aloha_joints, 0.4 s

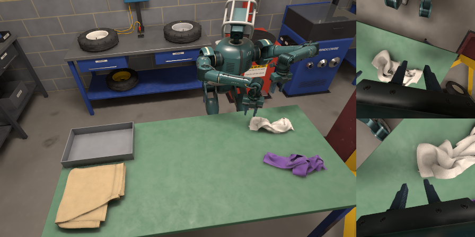R joints 106 19 -98 73 106 -92 82, 534 -86 931, 0 0 -100, 50 87 0, 39. L joints 115 32 -93 97 -68 98 -115, 440 117 994, 1 1 -100, 0 100 1, 40. Torso joints 266. Base. Camera 1409 -646 1823, -72 11 -69, 19 98 -5
[2.008, 0.563, -1.628, 1.688, -1.191, 1.705, -1.999, 0.36, 1.856, 0.339, -1.713, 1.271, 1.847, -1.607, 1.438, 0.35, 0.266, 0.000, 0.000, 0.000]

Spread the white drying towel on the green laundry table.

[2.009, 0.562, -1.627, 1.687, -1.190, 1.706, -1.999, 0.36, 1.765, 0.228, -1.744, 1.122, 1.802, -1.535, 1.452, 0.35, 0.266, 0.000, 0.000, 0.000]
